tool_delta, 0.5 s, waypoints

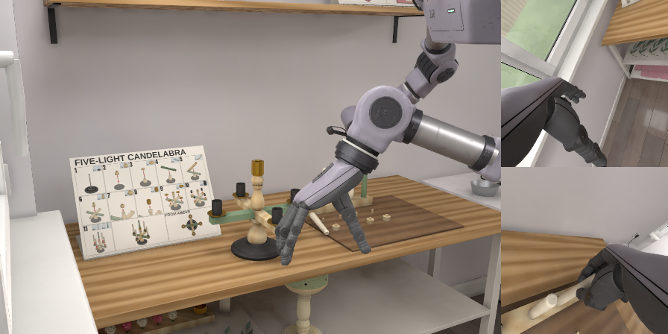R 373 462 1727, 0 100 1, 41 -1 91, 8, tips 15 36 123, 22 59 125, 5 59 125, -12 41 57, -27 39 53. L 115 315 691, 14 97 -18, 98 -16 -11, 96, tips 15 12 123, 26 -105 124, 5 -106 125, -16 -106 122, -40 -102 103. Base. Camera 618, 0 26 97, 100 0 0

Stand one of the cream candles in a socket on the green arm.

R509426460500479462492t505535482i498480491m500482490r500500500l500501499 L500500500500500500500 B500500500
